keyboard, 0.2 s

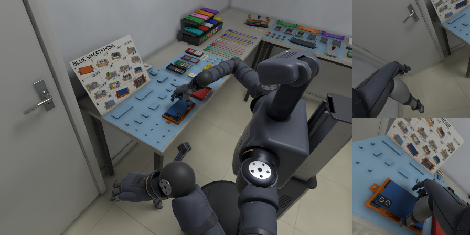R 71 747 883, 0 100 0, -84 0 53, 61, tips 15 -5 125, 15 98 125, 7 43 74, -10 40 66, -22 39 59. L -64 581 274, 0 100 0, 93 0 -37, 96, tips 15 12 123, 21 -106 124, 4 -106 125, -13 -107 122, -28 -104 102. Base. Camera 800, 5 69 72, 100 -7 0

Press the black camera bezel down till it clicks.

R> f2
